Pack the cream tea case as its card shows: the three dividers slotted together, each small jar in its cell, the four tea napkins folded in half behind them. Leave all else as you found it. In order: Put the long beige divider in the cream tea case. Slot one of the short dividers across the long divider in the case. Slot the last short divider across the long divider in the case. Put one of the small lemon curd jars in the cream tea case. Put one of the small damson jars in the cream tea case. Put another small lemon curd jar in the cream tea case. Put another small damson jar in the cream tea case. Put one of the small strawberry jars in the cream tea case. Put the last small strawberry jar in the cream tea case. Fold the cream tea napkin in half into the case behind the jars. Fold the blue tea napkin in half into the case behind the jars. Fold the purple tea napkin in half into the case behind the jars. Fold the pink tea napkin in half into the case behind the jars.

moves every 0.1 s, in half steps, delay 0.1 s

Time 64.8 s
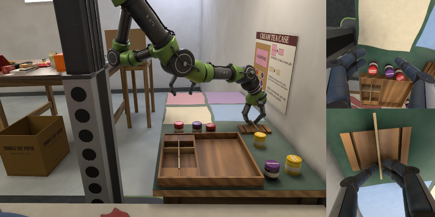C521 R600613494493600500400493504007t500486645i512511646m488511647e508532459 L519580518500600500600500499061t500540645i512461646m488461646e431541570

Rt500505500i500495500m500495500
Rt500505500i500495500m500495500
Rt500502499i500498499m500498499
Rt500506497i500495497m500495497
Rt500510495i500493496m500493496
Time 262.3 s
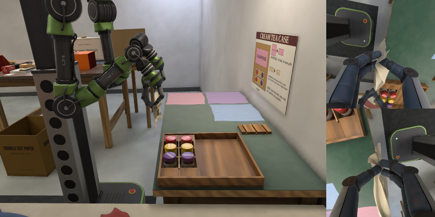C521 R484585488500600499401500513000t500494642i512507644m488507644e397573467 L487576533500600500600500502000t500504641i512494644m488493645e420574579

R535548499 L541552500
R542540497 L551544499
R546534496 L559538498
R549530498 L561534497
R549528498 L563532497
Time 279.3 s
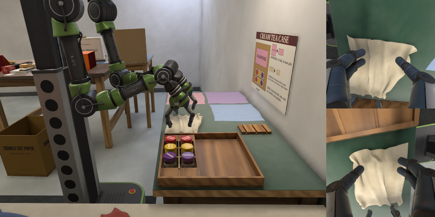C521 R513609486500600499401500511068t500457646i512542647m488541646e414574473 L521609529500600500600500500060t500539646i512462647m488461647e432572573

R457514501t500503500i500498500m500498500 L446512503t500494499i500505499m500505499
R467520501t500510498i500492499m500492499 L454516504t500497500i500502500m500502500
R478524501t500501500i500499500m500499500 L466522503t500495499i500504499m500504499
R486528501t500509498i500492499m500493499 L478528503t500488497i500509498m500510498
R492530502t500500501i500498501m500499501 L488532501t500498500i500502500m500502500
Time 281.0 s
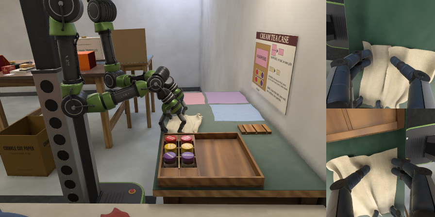C521 R505617486500600499401500511044t500469645i512530646m488530646e404574471 L511617530500600500600500500040t500529645i512472646m488472646e423574578

Rt500505500m500496500 Lt500495500m500505500
Ri500495500m500496500
Rt500501500i500499500m500501500 L500512500t500499500i500501500m500501500
Rt500508498i500493499m500493499 Lt500492498i500507499m500507499
Rt500516495i500486497m500486497 Lt500483494i500514496m500514496
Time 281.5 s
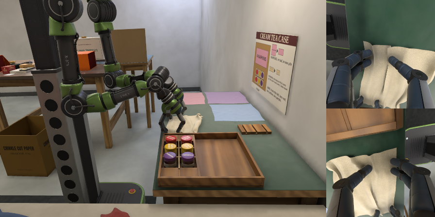C521 R505616486500600499401500511038t500473645i512528647m488529646e404574471 L510616530500600500600500500035t500525646i512473647m488473647e423574578

Rt500522492i500481495m500481495 Lt500478491i500519494m500519494
Rt500517493i500482495m500483495 Lt500484493i500516495m500516495
Rt500508498i500490498m500491499 Lt500494499i500507499m500507499
Rt500499503i500498501m500499502 Lt500503504i500500502m500500502
R496504499t500495505i500502503m500502503 L496504501t500506505i500497503m500497503
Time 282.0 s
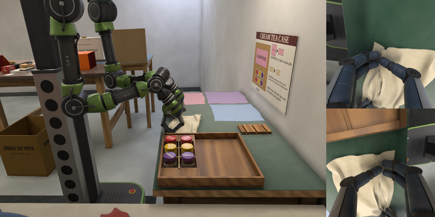C521 R505618486500600499401500511000t500495638i512510642m488510642e404574471 L511618530500600500600500500000t500505639i512490642m488489642e422574578

R496508499t500495504m500503502 L498506500
R498508498t500496503i500503502m500504502 Lt500504503
Rt500497502i500503502 Lt500504502i500496502m500496502
Rt500496502i500504502m500505502
Lt500505502i500496502m500496502
Rt500496502i500504502m500504502 Li500496502m500496502
Lt500505502
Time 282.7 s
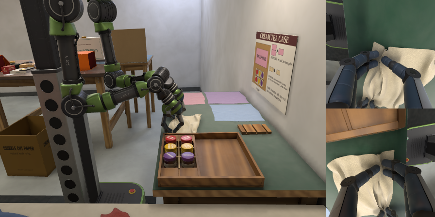C521 R505617486500600499401500511003t500490643i512511644m488511644e404574471 L511617530500600500600500500005t500510643i512488644m488488644e423574578

Rt500495502
Rt500499501i500501502m500502502 Lt500501501i500499501m500498501
Rt500506497i500495499m500496499 Lt500493498i500505499m500504499
Rt500514493i500489496m500490496 Lt500486493i500511496m500510496
Rt500517492i500487495m500487495 Lt500484492i500513495m500513495
Rt500513494 Lt500487493i500512495
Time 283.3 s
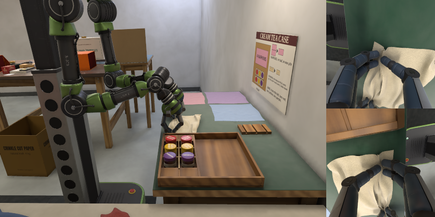C521 R505617486500600499401500511000t500494641i512509644m488509644e404574471 L511617530500600500600500500000t500507642i512490644m488490644e422574578

Lm500511496
hold
Ri500488495
Rm500488495
hold
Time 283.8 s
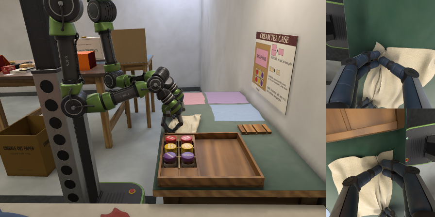C521 R505617486500600499401500511000t500495642i512509644m488509644e404574471 L511617530500600500600500500000t500505641i512491644m488491644e423574578

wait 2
R500502500 L500502500
R500494500500502500500 L500494500
R502486500i500488495 L500486500
R502478500t500513493 L500480500500498500500i500511496m500511496
R502474500500502500500 L500474500
R502470502i500488495 L502470502t500488495
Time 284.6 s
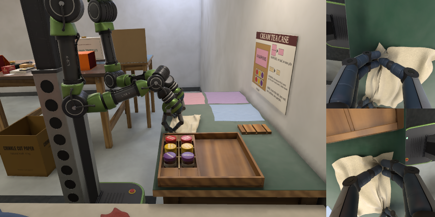C521 R505615486500600499401500512000t500495642i512508644m488509644e404574471 L511615530500600500600500501000t500505641i512492644m488492644e423574578

R506468501500504500500 L506468501t500488494m500511495
R510466500 L510468500500498500500t500487494i500511495
R518460500 L516460501i500512495m500512495
R525454501 L522454499
R531448500 L529448500
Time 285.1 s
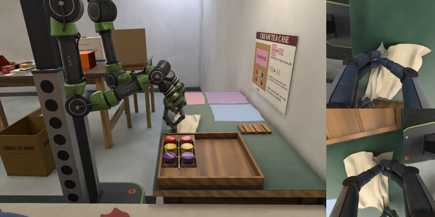C521 R508608486500600499401500514000t500495642i512508644m488509644e408574472 L513608530500600500600500502000t500504641i512492645m488492645e425574576

R533446499 L531446500t500487493
R535444499 L531444500
R535444499 L531444500
R533444499 L531444500
R535444501 L531444500
